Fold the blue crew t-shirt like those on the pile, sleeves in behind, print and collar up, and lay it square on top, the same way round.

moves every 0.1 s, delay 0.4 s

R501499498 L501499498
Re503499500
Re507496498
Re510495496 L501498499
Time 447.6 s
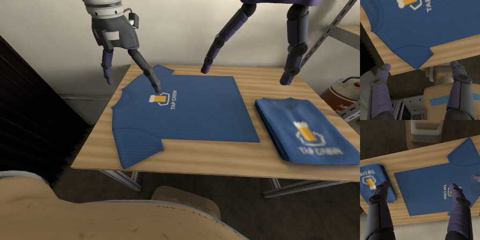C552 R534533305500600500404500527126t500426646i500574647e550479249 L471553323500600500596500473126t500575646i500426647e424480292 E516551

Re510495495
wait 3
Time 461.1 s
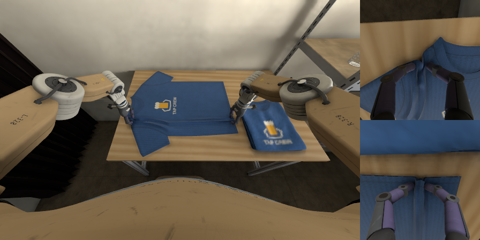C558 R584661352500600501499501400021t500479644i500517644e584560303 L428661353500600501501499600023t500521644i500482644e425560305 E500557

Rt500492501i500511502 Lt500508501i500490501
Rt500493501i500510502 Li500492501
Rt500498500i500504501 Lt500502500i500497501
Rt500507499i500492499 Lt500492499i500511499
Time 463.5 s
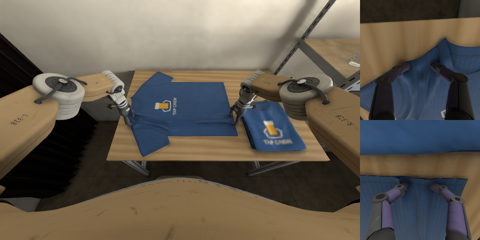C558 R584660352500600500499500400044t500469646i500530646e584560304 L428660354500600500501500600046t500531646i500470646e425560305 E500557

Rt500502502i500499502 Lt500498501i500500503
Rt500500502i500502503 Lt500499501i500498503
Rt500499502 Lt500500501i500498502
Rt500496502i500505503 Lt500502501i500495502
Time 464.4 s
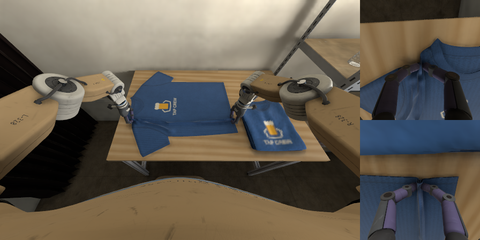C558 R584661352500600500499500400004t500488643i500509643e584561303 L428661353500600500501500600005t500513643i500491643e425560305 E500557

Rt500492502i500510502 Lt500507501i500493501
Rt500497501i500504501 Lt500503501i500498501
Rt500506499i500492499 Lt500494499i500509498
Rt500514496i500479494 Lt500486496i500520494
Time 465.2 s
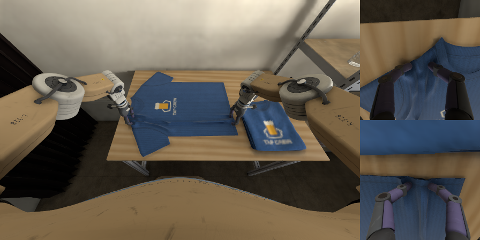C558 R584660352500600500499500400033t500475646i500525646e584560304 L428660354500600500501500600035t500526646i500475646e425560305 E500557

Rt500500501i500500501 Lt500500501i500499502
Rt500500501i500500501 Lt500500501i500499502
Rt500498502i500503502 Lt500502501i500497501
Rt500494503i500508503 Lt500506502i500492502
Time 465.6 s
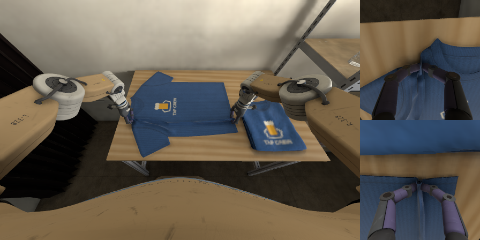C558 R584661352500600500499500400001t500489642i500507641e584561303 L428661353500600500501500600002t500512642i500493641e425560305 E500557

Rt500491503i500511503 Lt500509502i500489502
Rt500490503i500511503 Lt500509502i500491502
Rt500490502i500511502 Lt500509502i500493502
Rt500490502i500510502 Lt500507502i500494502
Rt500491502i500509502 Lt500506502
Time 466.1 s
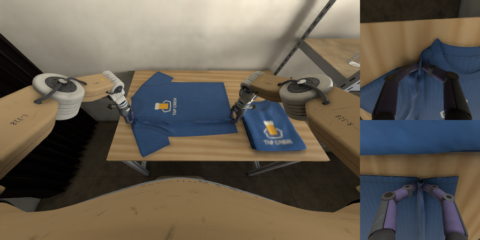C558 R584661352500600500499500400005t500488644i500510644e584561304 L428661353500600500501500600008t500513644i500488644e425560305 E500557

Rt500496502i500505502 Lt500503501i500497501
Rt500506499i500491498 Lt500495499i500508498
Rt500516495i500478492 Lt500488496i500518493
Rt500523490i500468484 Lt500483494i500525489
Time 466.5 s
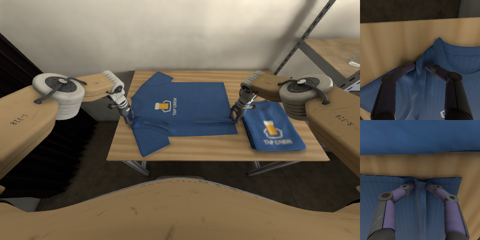C558 R584660352500600500499500400019t500482645i500518645e584560304 L428660353500600500501500600022t500519645i500481646e425560305 E500557

Rt500515494i500479490 Lt500489496i500517493
Rt500507498i500489496 Lt500495499i500507499
Rt500503500i500494499 Lt500498500i500503500
Rt500501501i500498501 Lt500499501i500500501
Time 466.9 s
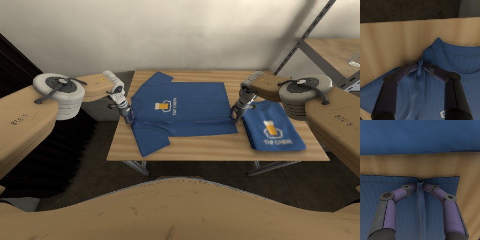C558 R584661352500600500499500400002t500489642i500508642e584561303 L428661353500600500501500600005t500513643i500492642e425560305 E500557

Lt500500501i500499501
Rt500498501i500502501 Lt500502501i500496502
Rt500498502i500502502 Li500498502
Rt500501500i500497499 Lt500499500i500503499
Rt500506498i500489496 Lt500494498i500511495
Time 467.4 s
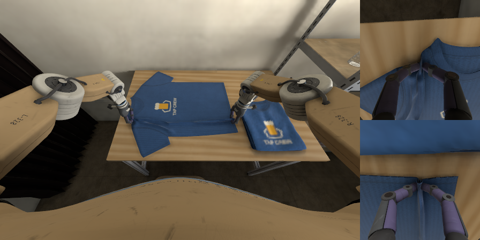C558 R584661352500600500499500400002t500489643i500508644e584561304 L428661353500600500501500600004t500512644i500492644e425560305 E500557

Rt500511495i500482491 Lt500488495i500519491
Rt500517491i500474485 Lt500482491i500526484
Rt500519490i500472483 Lt500480490i500528483
Ri500472483 Li500528482
Rt500520490 Li500529482
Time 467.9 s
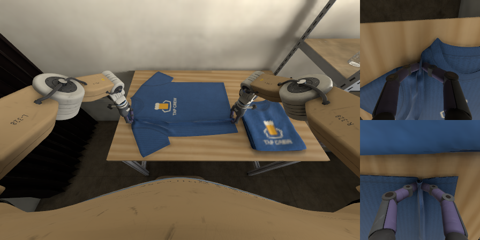C558 R584661352500600500499500400001t500490644i500508644e584561303 L428661353500600500501500600002t500511644i500493644e425560305 E500557

hold
Ri500471483
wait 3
Ri500471482
hold
hold
R500496495 L500495496
R500491495501500500500 L500490496501500500500
R500487496 L499486496
R500483497502500500500t500520489 L499483496502500500500
R500481497 L500481497
R500480496501500500500 L500481496501500500500
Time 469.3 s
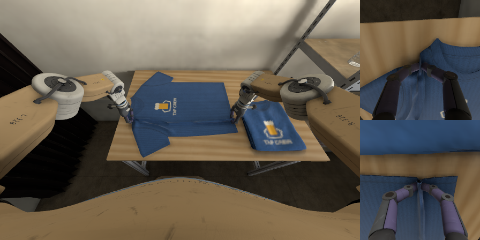C558 R584660352500600500499500400001t500490644i500508644e585560303 L428660353500600500501500600000t500510644i500493644e424560305 E500557

R501478497502500500500 L500479497502500500500
R501478497502500500500 L500478497502500500500
R500478496502500500500 L499478497502500500500
R500477497502500501500 L500477498502500500500
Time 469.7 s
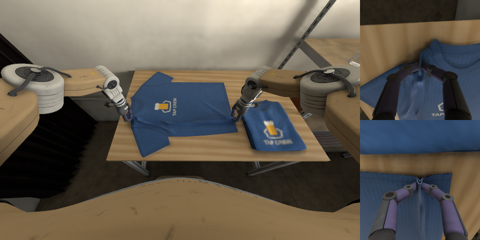C558 R584655351500600503499503400001t500490644i500508644e593554303 L428655352500600503501497600000t500510644i500494644e417553305 E500557

R500477498502500501500 L500477497502500500500
R500478498502500500500 L500478497502500500500
R500478497502500500500 L499478497502500499500t500480489
R500478497502500500500 L499478498502499499500
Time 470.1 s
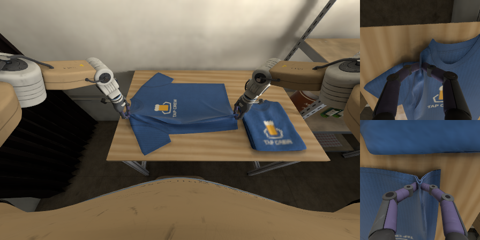C558 R584646351500600506499506400001t500490644i500508644e600547302 L428645352500600506501494600000t500510644i500494644e410546304 E500557

R499479498 L500479498502500500500
R500480498501500500500 L500480498
R500482498502500500500 L500482498501500500500
R501484498 L500484497502500500500
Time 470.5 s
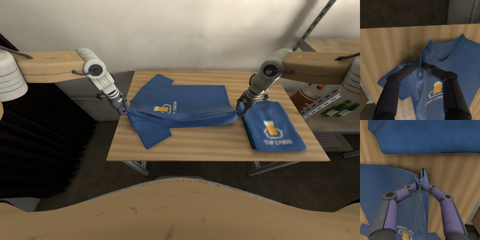C558 R584636350500600510499510400001t500490644i500508644e605540300 L428636352500600510501490600000t500510644i500494644e404540303 E500557

R500486498501500500500 L500486498
R499488498 L500488498
hold
R500497498500500500500
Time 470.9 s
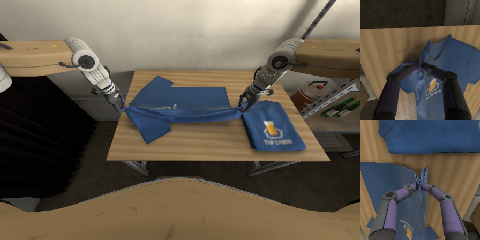C558 R584628350500599513499513401001t500490644i500507644e608536298 L428628352500599512501488599000t500510644i500494644e401535302 E500557

L500499499
hold
hold
hold
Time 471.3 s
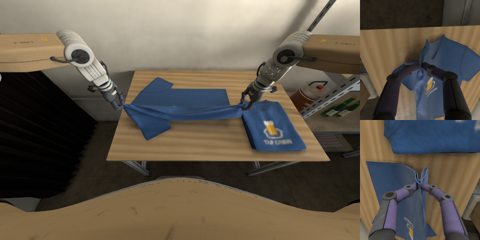C558 R584624350500599514499514401001t500490644i500507644e609533298 L428624352500599514501486599000t500510644i500494644e400533301 E500557

R500498499
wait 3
R501494498502500500500 L499494498502500500500
R501490497503500500500 L499489497503500500500
R500487496503500500500 L500486497503500500500
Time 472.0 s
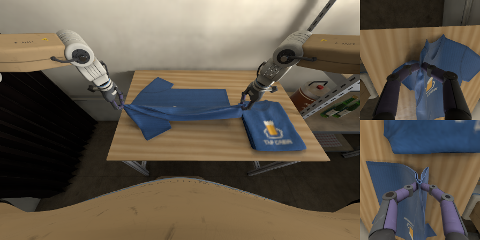C558 R584624350500599514499514401001t500490644i500507644e609533298 L428624352500599513501487599000t500510644i500494644e400533301 E500557

R500485497503500500500 L500486497503500500500
R500484497503500500500 L499485496503500500500
R500483496503500500500 L499483496503500500500
R501482496503500500500 L499482496504499500500
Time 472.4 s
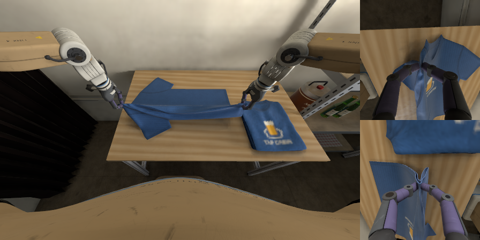C558 R584621350500599516499516401001t500490644i500507644e611532296 L428621351500599516501484599000t500510644i500494644e398532300 E500557

R500482495504500500500 L500482495504500500500
R500481495504500500500 L500481495504500500500
R500479495504500500500 L500480495504500500500
R501479495505500500500 L499479495504500500500
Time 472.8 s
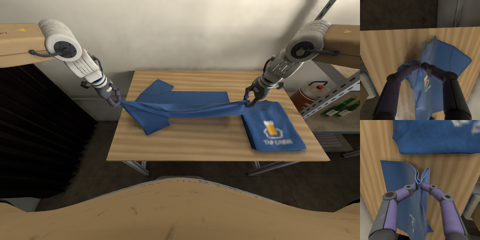C558 R584616349500598520499520402001t500490644i500507644e614529294 L428615351500598520501480598000t500510644i500494644e395529298 E500557

R500478495505500500500 L499478495505500500500
R501477494505500500500 L499476494505500500500
R500477494505500500500 L500476494505500500500
R500476494505500500500e504488492 L499477494505500500500e496487492
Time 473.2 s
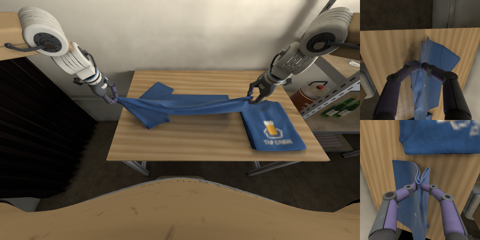C558 R584607348500596527499527404001t500490644i500507644e618526291 L428607349500596527501473596000t500510644i500494644e391525295 E500557

R500475494505500500500e503484491 L499476494505500500500e496483491
R501475493505500500500e503483490 L499475493505500500500e497482490
R500476493505500500500e503485490 L500475493505500500500e497485490
R500476493505500500500e503486490 L500476493505500500500e497485490
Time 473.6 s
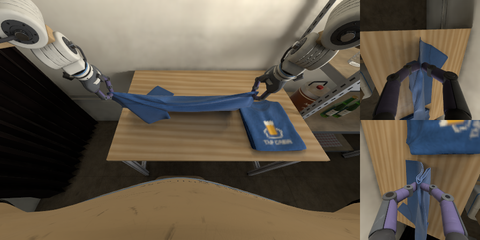C558 R585597346500594535499535406001t500490644i500507644e622522286 L428597348500594535501465594000t500510644i500494644e388521291 E500557

R500474493506500500500e503485489 L500475493506500500500e498483488
R500474493506500500500e503486488 L500474493506500500500e498485488
R500475493505500500500e502487488 L500474493505500500500e498486488
R500474493505500500500e501485488 L500475493505500500500e499484488
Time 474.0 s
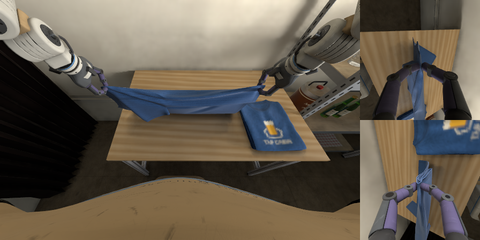C558 R585587344500591543499543409001t500490644i500507643e624515281 L427586346501591542501458591000t500510644i500494644e385513286 E500557

R500474493505500500500e502487488 L499475493505500500500e499486488
R500474492505500500500e502490489 L500474492505500500500e498489488
R500475492505500500500e501489488 L500475491505500500500e499488487
R500475492506500500500e500487486 L500475492505500500500e501485486
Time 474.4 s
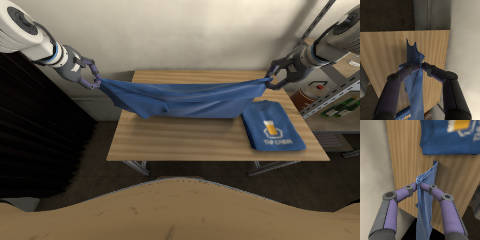C558 R585576342500587550499550413001t500490644i500507643e626509275 L427576343501587550501450587000t500511644i500494644e384506280 E500557

R500475492505500500500e500489487 L500475492505500500500e500488487
R500475492505500500500 L500475492505500500500e499491488
R500477492505500500500 L499477492505500501500
R500477492505500500500 L500477492505499501500t500479489
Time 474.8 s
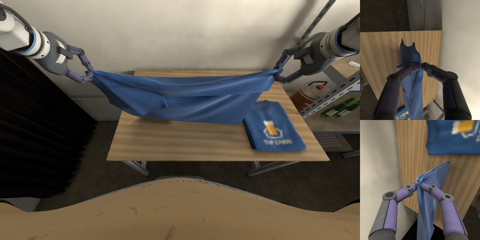C558 R585565339500582557499557418001t500490644i500507643e627504269 L427565341501582557501443582000t500511644i500494644e382501274 E500557

R500477492505501500500 L500477492505500500500
R499477492504500500500 L500478492505500500500
R499478492504500500500 L499478492505500500500
R500479492504500500500 L500479492504500500500i500529482
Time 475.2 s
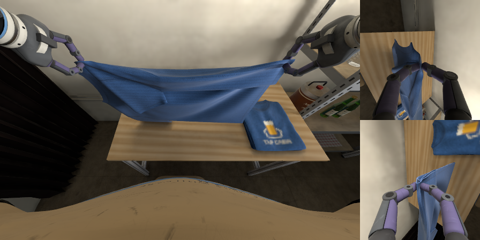C558 R585555336500577563499563423001t500489644i500507643e628500263 L427555338501578563501437578000t500511644i500494644e382497268 E500557

R500480493504500499500i500472483 L500480493504500500500
R500481493504500499500 L500481493504500500500
R500481493504500500500 L500482493504500500500
R500483493504500500500 L499483493503500500500
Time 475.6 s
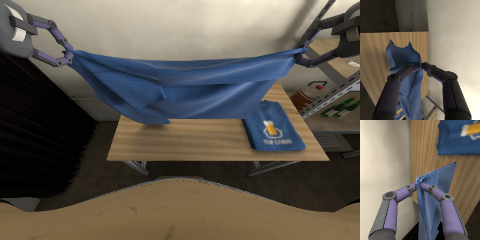C558 R585547334500574568499568426001t500489644i500507643e629498259 L427547335501573568501432573000t500511644i500494644e381494263 E500557

R500484493504500500500 L500484493503500500500t500478488
R500485494503500500500e499496491 L500485494503499500500
R500486494503500500500 L500486494503499500500e502495491
R500487494 L500487495503500500500
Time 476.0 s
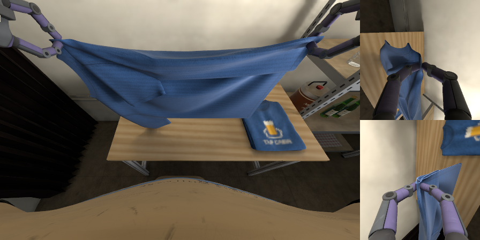C558 R585538331500569572499572431001t500489644i500507643e629497255 L427538333501569573501427569000t500511645i500494644e380493259 E500557

R500489495502500500500 L500489495
R500494497 L499493497501500500500
hold
hold
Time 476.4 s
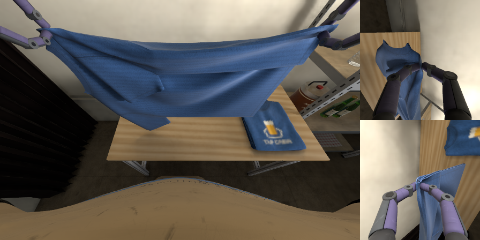C558 R585532329500565576500576435001t500489644i500506643e629495252 L427532331501566575500425566000t500511644i500494644e380491255 E500557

L500499498
R500498498
hold
R500499499 L500500499
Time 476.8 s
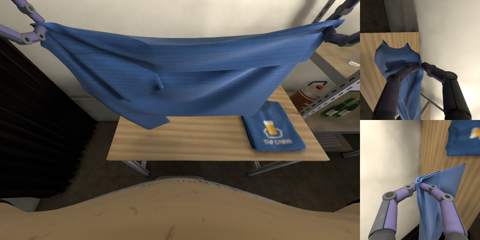C558 R585530329500565576500576435001t500489644i500506643e629495251 L427530330501565576500424565000t500511644i500494644e380491254 E500557

R499503499 L500503499
R499507499 L500507499
R500509499 L500509499
R501509499 L500509499
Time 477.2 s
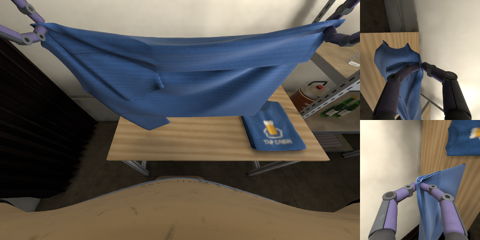C558 R585530328500565576500576435001t500489644i500506643e629495251 L427530330501565576500424565000t500511644i500494644e380491254 E500557

R500510499 L499510499
R500510500 L499510500
R500509501 L500510501
R500509504 L500508504
